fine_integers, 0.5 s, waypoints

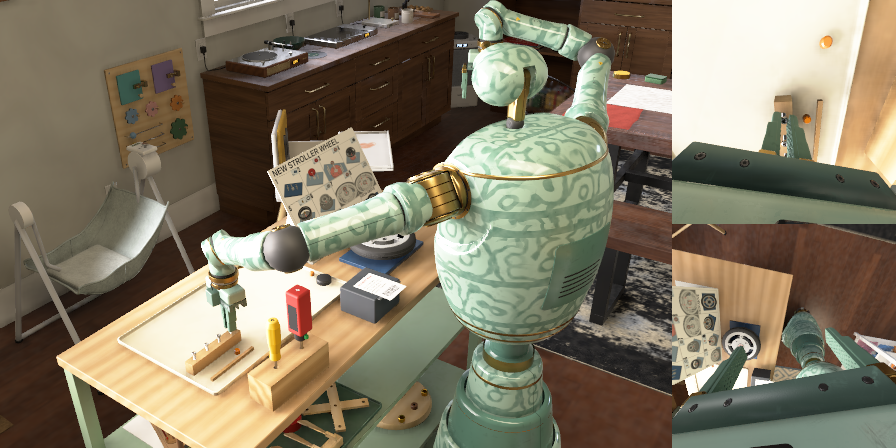R 408 -300 449, 0 0 -100, -74 -67 0, 110. L 389 567 60, -1 1 -100, -100 -3 0, 10. Base. Camera -869 1116 1050, 72 -50 -47, -58 -81 -3
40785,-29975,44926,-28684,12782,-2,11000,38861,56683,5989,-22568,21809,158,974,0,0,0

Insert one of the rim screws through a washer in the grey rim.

40807,-30010,44877,-28729,12790,17,11000,38895,56682,8140,-22540,21785,66,37,12,-23,10
